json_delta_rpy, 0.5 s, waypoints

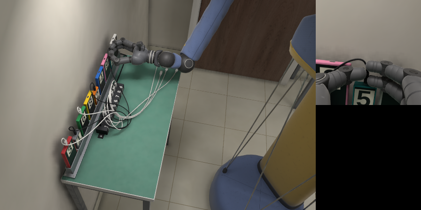R 632 -690 949, 81 -58 1, -58 -81 5, 0, tips 0 -15 158, 15 4 160, -15 9 161. Base. Camera 896 324 1889, -28 -54 -79, -91 41 4

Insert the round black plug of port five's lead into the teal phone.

{"arm": {"position": {"x": 1.2, "y": -1.7, "z": -9.4}, "rotation": {"roll": 0.0, "pitch": 0.8, "yaw": 0.0}, "thumb": {"thumb_x": 0.0, "thumb_y": 9.9, "thumb_z": -5.2}, "index": {"index_x": 0.0, "index_y": -7.4, "index_z": -4.4}, "middle": {"middle_x": 0.0, "middle_y": -9.9, "middle_z": -5.0}}, "base": {"forward": 0.0, "left": -0.1, "turn_left": 0.0}}
